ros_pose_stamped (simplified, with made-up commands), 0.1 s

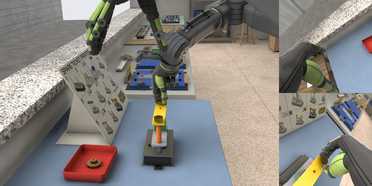R 496 -346 151, 0 0 -100, 23 -97 0, 14, tips 6 31 123, 25 59 125, 7 63 125, -10 41 58, -22 41 53. L 552 67 409, 0 0 -100, -100 0 0, 96, tips 15 12 123, 21 -106 124, 4 -106 125, -13 -107 122, -28 -104 102. Base. Camera 503 619 513, 6 -94 -33, -100 -5 -3
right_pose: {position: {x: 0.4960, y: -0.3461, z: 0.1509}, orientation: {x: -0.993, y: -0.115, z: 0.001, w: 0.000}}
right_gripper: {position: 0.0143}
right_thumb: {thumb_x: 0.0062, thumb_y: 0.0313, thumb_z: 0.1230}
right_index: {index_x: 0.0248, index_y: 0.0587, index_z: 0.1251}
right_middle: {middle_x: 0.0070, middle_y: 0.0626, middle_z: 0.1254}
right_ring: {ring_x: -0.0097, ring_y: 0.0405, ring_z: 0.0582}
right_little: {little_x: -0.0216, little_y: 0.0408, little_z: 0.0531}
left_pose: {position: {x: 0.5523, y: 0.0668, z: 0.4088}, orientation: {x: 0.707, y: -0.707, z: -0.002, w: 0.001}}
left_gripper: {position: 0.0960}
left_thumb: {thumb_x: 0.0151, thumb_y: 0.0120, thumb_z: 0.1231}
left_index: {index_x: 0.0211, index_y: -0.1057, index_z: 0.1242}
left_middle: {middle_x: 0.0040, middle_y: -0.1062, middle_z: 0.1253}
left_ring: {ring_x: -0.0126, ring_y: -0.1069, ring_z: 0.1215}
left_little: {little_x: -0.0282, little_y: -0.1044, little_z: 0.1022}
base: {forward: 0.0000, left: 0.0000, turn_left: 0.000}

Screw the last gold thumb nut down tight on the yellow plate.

right_pose: {position: {x: 0.4950, y: -0.3460, z: 0.1514}, orientation: {x: -0.996, y: -0.093, z: 0.002, w: 0.001}}
right_gripper: {position: 0.0000}
right_thumb: {thumb_x: 0.0232, thumb_y: 0.0623, thumb_z: 0.1100}
right_index: {index_x: 0.0206, index_y: 0.0431, index_z: 0.1182}
right_middle: {middle_x: 0.0056, middle_y: 0.0447, middle_z: 0.1164}
right_ring: {ring_x: -0.0097, ring_y: 0.0415, ring_z: 0.0562}
right_little: {little_x: -0.0214, little_y: 0.0412, little_z: 0.0518}
left_pose: {position: {x: 0.5508, y: 0.0662, z: 0.4098}, orientation: {x: 0.707, y: -0.707, z: -0.001, w: 0.001}}
base: {forward: 0.0000, left: -0.0001, turn_left: 0.000}
